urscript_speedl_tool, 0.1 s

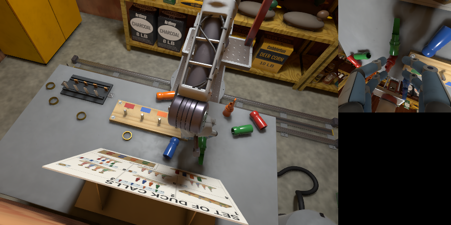R 143 623 318, 29 91 30, -95 30 4, 32, tips 18 -24 147, 18 24 147, -18 25 147, -18 -25 147. Camera 1583, 5 85 53, 100 -6 0

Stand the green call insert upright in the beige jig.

speedl(in_tool([0.070, -0.018, 0.062, 0.16, -0.40, 0.21]), a=5)
rq_move(181)
set_thumb([0.000, 0.000, 0.000])
set_index([0.000, 0.000, 0.000])
set_middle([0.000, 0.000, 0.000])
set_ring([0.000, 0.000, 0.000])
